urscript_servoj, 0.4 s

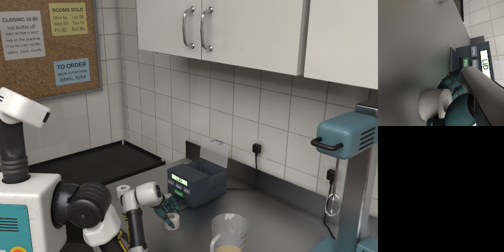R joints 4 20 133 1 -91 -17, 422 -348 27, 13 -48 -87, 97 26 0, 51, tips 15 12 125, 21 79 125, 4 77 125, -13 73 121, -28 74 109. Torso joints 326. Camera -867 -512 840, 95 7 -32, 7 -100 0
servoj([0.0701, 0.3553, 2.3225, 0.0255, -1.5844, -0.2936])
rq_move(120)
set_thumb([0.015, 0.012, 0.125])
set_index([0.021, 0.079, 0.125])
set_middle([0.004, 0.077, 0.125])
set_ring([-0.013, 0.073, 0.121])
set_little([-0.028, 0.074, 0.109])
set_torso([0.326])

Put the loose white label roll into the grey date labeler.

servoj([0.2301, 0.2568, 2.3186, -0.0235, -1.7329, -0.3970])
rq_move(159)
set_thumb([0.016, 0.030, 0.123])
set_index([0.021, 0.068, 0.124])
set_middle([0.004, 0.072, 0.124])
set_ring([-0.013, 0.071, 0.121])
